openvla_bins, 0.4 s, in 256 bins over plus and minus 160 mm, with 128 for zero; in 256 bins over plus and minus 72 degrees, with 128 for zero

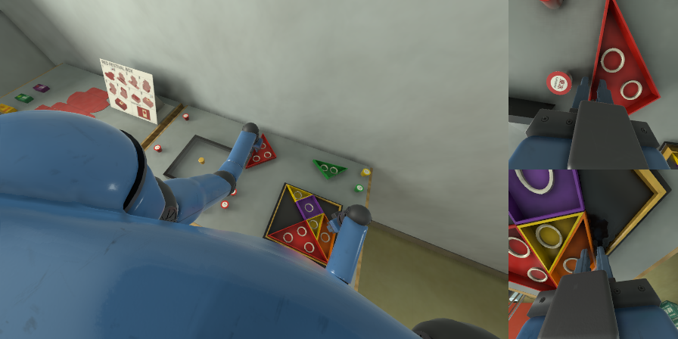R 363 269 786, 0 49 87, 94 -31 17, 16. L 5 -124 1013, 10 27 96, 93 33 -19, 19. Base. Camera 850, 0 -49 -87

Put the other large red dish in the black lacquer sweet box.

127 126 124 128 128 128 44 128 127 127 128 128 128 0 128 128 128
